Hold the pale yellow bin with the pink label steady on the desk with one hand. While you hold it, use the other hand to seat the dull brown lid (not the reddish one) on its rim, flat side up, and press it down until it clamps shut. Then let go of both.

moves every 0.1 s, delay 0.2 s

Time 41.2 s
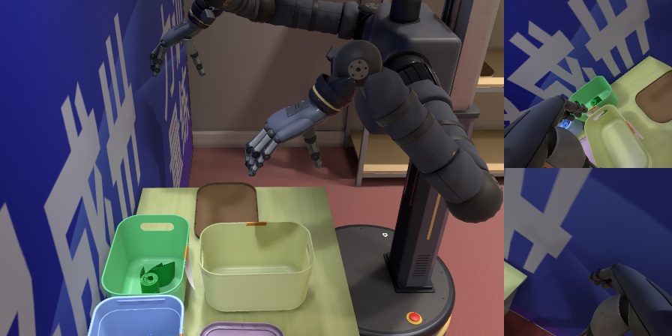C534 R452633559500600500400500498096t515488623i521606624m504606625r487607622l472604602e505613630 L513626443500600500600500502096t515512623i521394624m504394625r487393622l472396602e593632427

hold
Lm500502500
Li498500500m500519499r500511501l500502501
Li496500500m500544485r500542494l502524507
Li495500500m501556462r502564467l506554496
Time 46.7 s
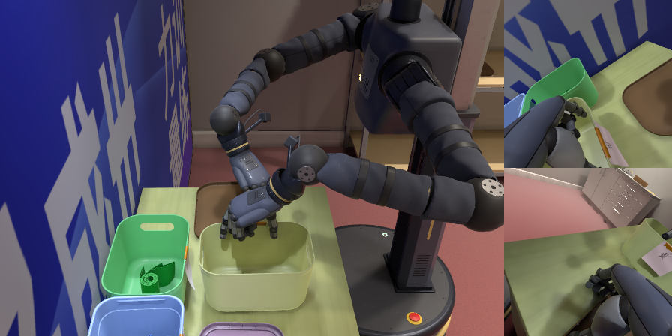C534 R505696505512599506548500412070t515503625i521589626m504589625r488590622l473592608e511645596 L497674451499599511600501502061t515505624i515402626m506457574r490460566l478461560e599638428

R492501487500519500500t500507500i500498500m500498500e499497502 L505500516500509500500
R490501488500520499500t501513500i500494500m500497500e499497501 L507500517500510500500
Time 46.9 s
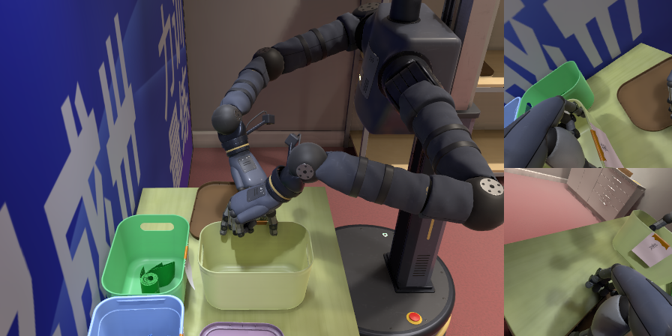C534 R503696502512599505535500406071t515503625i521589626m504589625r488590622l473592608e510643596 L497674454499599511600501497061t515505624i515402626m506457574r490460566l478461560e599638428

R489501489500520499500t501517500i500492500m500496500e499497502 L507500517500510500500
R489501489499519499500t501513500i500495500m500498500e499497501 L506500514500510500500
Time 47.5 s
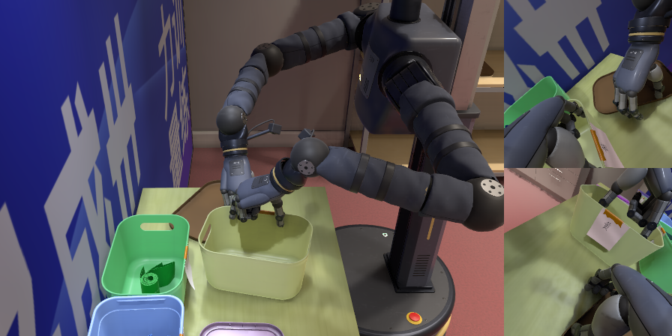C534 R497696495516599499492500400056t515513625i521583625m504586625r488591622l473592608e510640596 L501673462501599510597501475061t515505624i515402626m506457574r490460566l478461560e599638428

R485501494499519499500t500496500i500502500e501503499 L498482494
R484501495499519499500i500502500e501503499 L497479494
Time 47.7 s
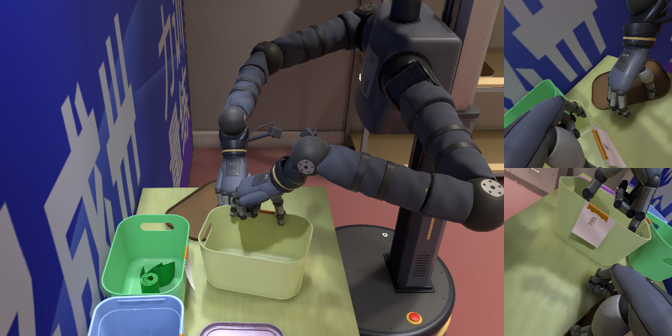C534 R494696493515599496477500403062t515510625i521586626m504587625r488590622l473592608e510640596 L501671461501599510596501474061t515505624i515402626m506457574r490460566l478461560e599638428

R484501496499520500500t500498500m500501500e502507500 L499480494501499500500t500498500i500501500
R485501497499520500500e502505500 L502484490506496502500t500493501i500506501m500500499r500500499
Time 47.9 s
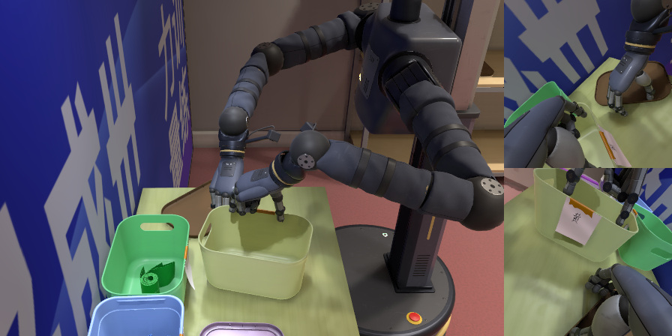C534 R490696492516599493464500407065t515508625i521587626m504588625r488590622l473592608e510640595 L501666460501599510596502474061t515505624i515402626m506457574r490460566l478461560e598637428

R485501498499519500500t500499500i500501500e501499499 L505487486510492504500t500496500i500503500m500499500r499500500
R485501498499519500500e500495496 L509490481512490505500t500492501i500507501m500500499r500500499
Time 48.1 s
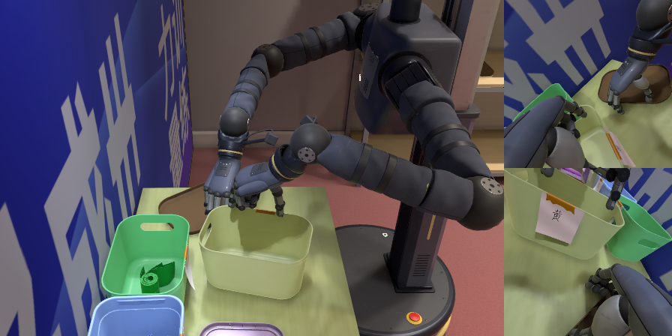C534 R487696491515598491450499413067t514506625i521588626m504588625r488590622l473592608e510641595 L501663458499599514597504476058t515503624i515404626m506457574r490460566l478461560e599638428

R484501500499520500500e501499498 L513491477513490505500t500482501i500517501m500500497r500499498l501499498
R484501502499520500500e502506497 L516492475513490505500t499500500i500501500m500500501r500500501l501500500
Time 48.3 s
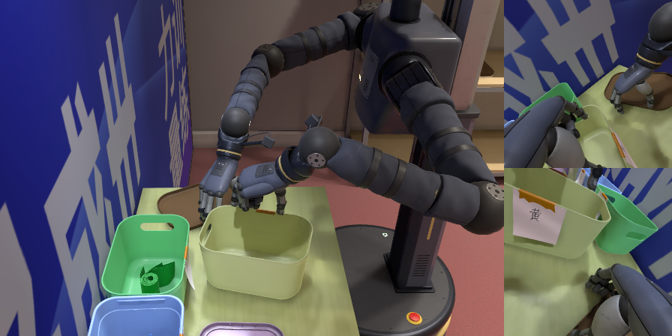C534 R483696491514598488438499421068t514505625i521588626m504589625r488590622l473592608e510640594 L502660455494597523598509484053t515499625i515407626m506456574r490460566l478461560e602644430

R485501503499519500500e503508497 L518493475512490505500t500491500i500507500m500500499r500500499l500500499
R485501504499519501500 L520494475512490505500t500506499i500492499m500500502r500500502l500500501
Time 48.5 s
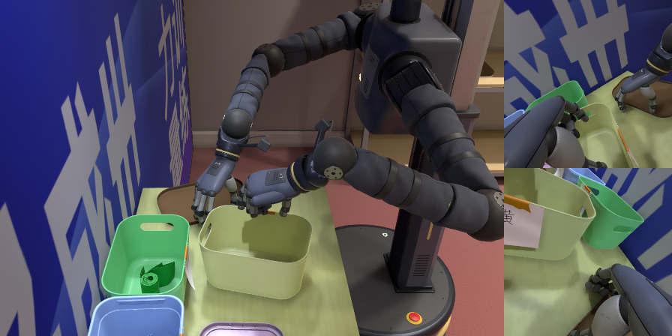C534 R480696491512598485427499431068t514505625i521588626m504589625r488590622l473592608e511641594 L506658449489594532599514493038t515490626i515417627m506457572r490459565l479461558e607650433

R485500504499518501500t501500500 L522495475512490505500t500501499i500498499r500500501
R491495503500508500500 L522496477512490505500t500503499i500497499
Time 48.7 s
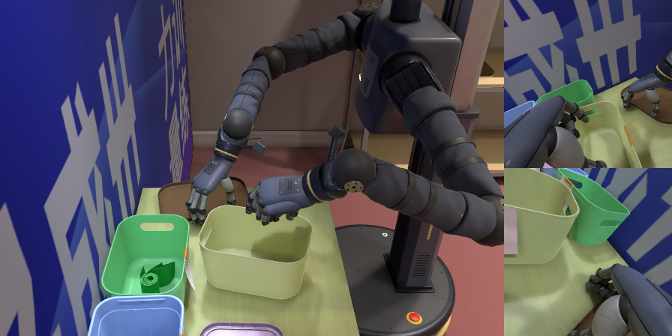C534 R477696492510598483418498442068t514505625i521588626m504589625r488590622l473592608e511642593 L510657444482590539598518502040t515491625i515415627m506457573r490460565l479461559e611655436

R497488502500498499500t501505500i500497500m500498500r500498500l500497501 L522497481512491504500t500498499
R499482505498501496500t501512500i500494500m500496500 L521498487513490504500t500497500i500503500
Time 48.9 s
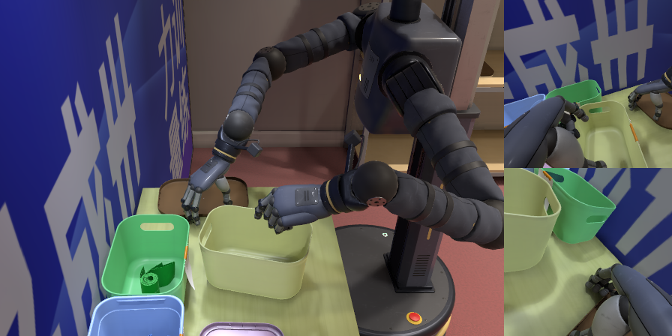C534 R474695492509598482414499449068t515505625i521588626m504589625r488590622l473592608e511642592 L514656439475585546597522512045t515494625i515411626m506457574r490460566l479461559e615660440

R499479509496509491500t501522498i500487499m500491499r500496500l500496501 L520499492513490505500t500495500i500504500
R498476514495513489500t500508500i500496500m500496500 L519502496512490505500t500497500e517518521
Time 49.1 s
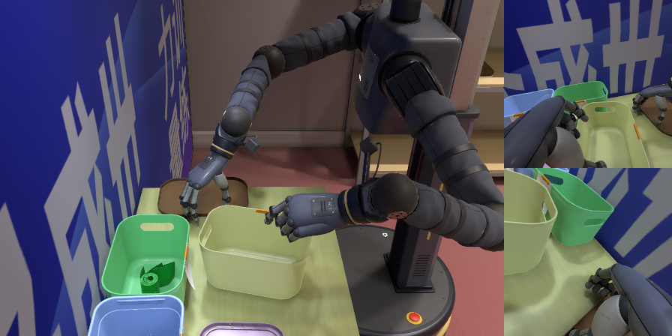C534 R474692493511598481414500448062t515509625i521586626m504587625r488588622l473590609e510641594 L519655436469580552595523521043t515492624i515412626m506457574r490460566l479461559e618665444

R498476518495513488500t499495500r500496500l500497500e491488519 L520505500512490505500t500496500i500503500e519518525
R499482521495513488500m500501501r500497500l499499500e491487522 L522509503512490505500t500497500i500503500
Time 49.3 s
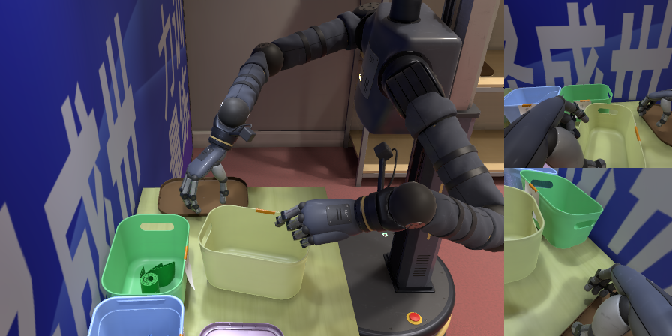C534 R474686496517595476410506457043t516522624i521578625m504582624r488586622l473588609e509639597 L523655435462573557592524531039t515489624i515415626m506457574r490460566l479461559e621669449

R498487522496513488500t500495500i500499500m500498500r500495500l500496500e493491522 L523512504512491505500t500497500i500504500
R498494523496513488500i500499500e494494522 L522515504513491505500t500497500i500504500
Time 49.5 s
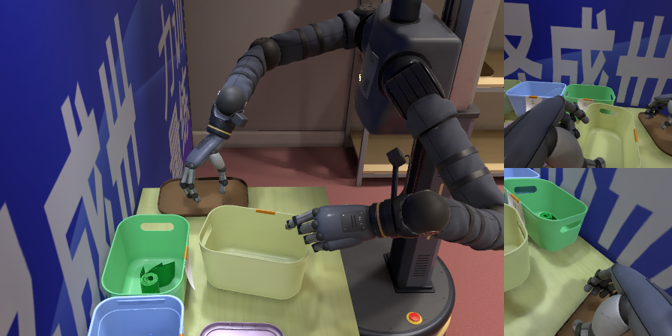C534 R474682500523592470407512466053t515514625i521581626m504583625r488584622l473586609e507636602 L527657435454566560588525540036t515488624i515416626m506457574r490460566l479461559e626673455

R497498524495513488500t500503500i500497500m500496500r500496500e494493524 L520517505513490505500t500497500i500504500
R496502526495513488500t500505500m500499500r500497500l500497500e496498527 L517518505512490505500t500497500i500505500
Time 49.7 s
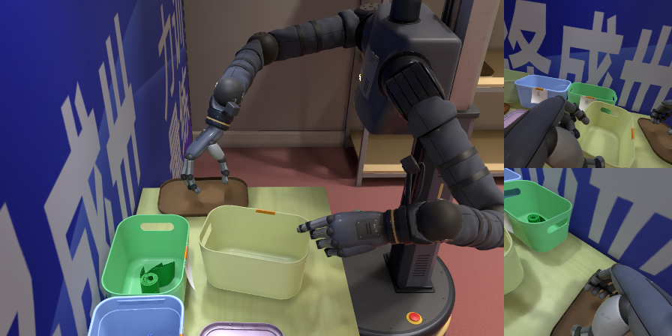C534 R474680506529588463405522477052t515513624i521580626m504581625r488581622l473583610e506635607 L533660436446556563583523551033t515486624i515419626m506457574r490460566l479461559e629678463

R495502527495513488500t501514498i500493499m500497500r500496500l500495500e498504528 L514518506512490505500t500497500i500505500
R495502529496513488500t500502500i500498500m500499500 L509517506512490505500t500499500i500502499
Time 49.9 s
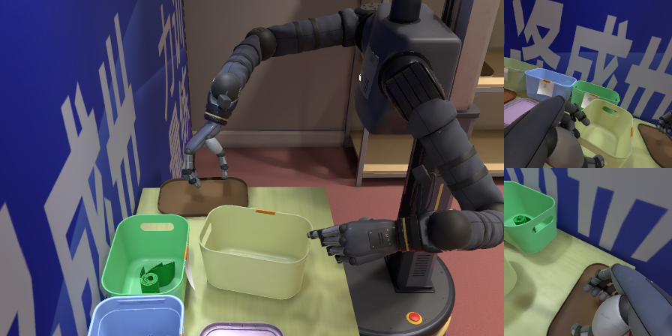C534 R473680510532585458405527484049t515515624i521579626m504579625r488580622l473582609e505634613 L536663437440550563579522558030t515484624i515421626m506457574r490460566l479461559e632682472

R494503531496513488500t501512498i500492499m500495499r500496500l500496500 L504516505512490505500t501490499i501511498m500500498r500500498l500500499
R493504533495512488500t499498501i500499500m500497500 L502515505513491505500t500498500i500502500m500499500r500500499l501500500
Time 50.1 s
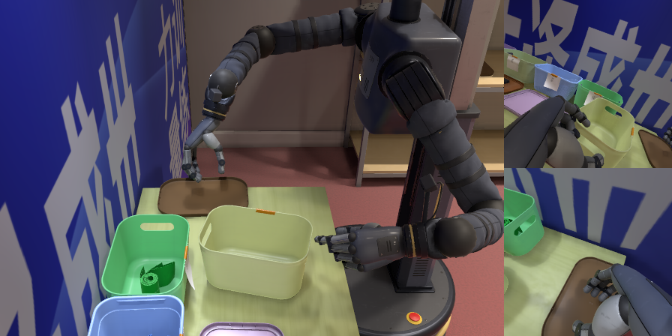C534 R472680516535580451407536492039t516522624i521575625m504578625r488577622l473579609e505636619 L538667439434542562573519566028t515483624i515424626m506457574r490460566l479461559e633686480

R492504534495512488500t500503500i500498500m500499500r500495500l500496500 L501515507513491505500t500495500i500506500m500500499
R492505536496513488500t501514497i500492499m500496500 L500515508512490505500t499502501i499497501m500500501r500500501l500500501
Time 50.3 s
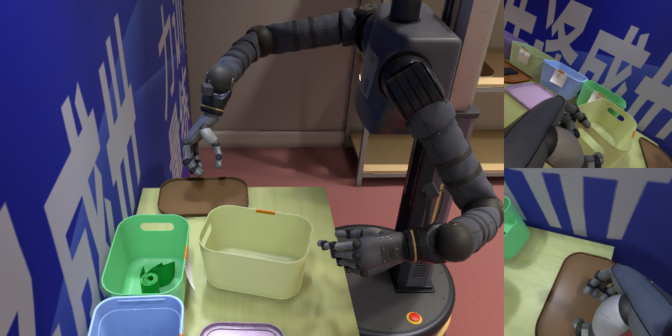C534 R471681523537575445410544500034t516525623i521572625m504576624r488575622l473577609e505638626 L538670440428533561568514572020t516478624i516430625m506457573r490460565l479461559e633689487

R492506537496513488500t500501500i500496500m500496500r500495500l500496500e506507532 L500515508512490505500
R491508539495513488500l500497500e508507534 L499515508512490505500m500500501
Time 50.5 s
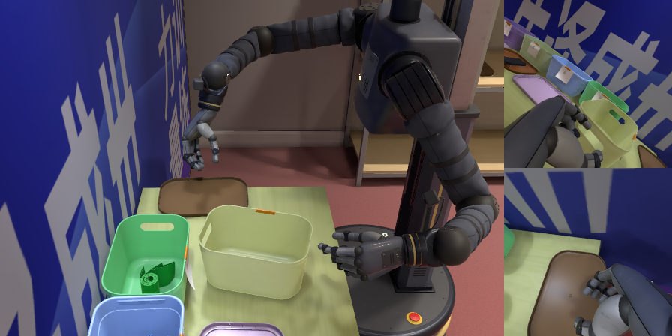C534 R469682531537569438415552507033t516526624i521572625m504575625r488573622l473575609e506641633 L538673441422524558561510578020t515478624i516429625m506456573r490460565l479461559e632691495

R491508538495512489500i500502501m500496501e509508531 L498515508512491505500
R494505524497507493500t500502500i500499500m500501500 L499509505507494503500
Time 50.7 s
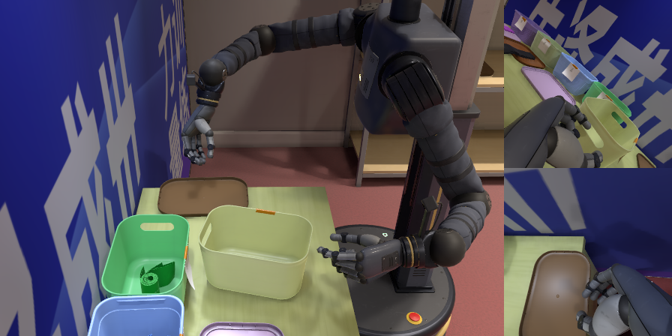C534 R468683539537564432421560513027t516528623i521568625m504572625r488570622l473573609e508642640 L537676443417516554555504584023t515480625i515427626m506457574r490460566l478461560e631693502

Rt500499500i500501500m500498500
R501500499501500500500t500504500i500497500
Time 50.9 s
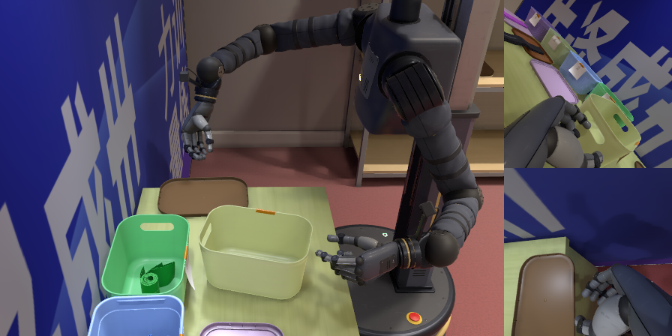C534 R466684545536559428425565516029t515525624i521569625m504571625r488570622l473572609e510644645 L537678444414510550550501586023t515480625i515427626m506457574r490460566l478461560e630694507

Rt499497500i500501500
hold
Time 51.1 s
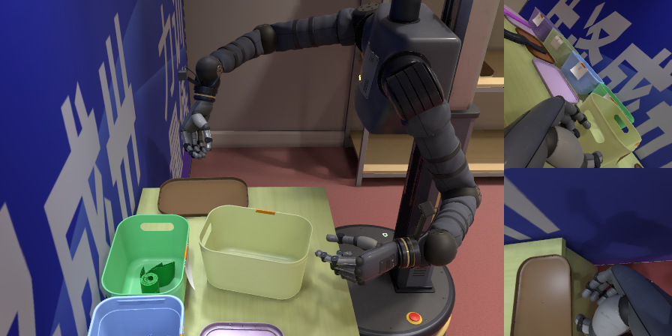C534 R466684545536560428426565517028t515526624i521569625m504570625r488570622l473572609e510644645 L537678444414510550550500586023t515480625i515427626m506457574r490460566l478461560e630694507

R500502501499501499500 L499500501
R500507500498505495500 L496501504500498500500e502498504
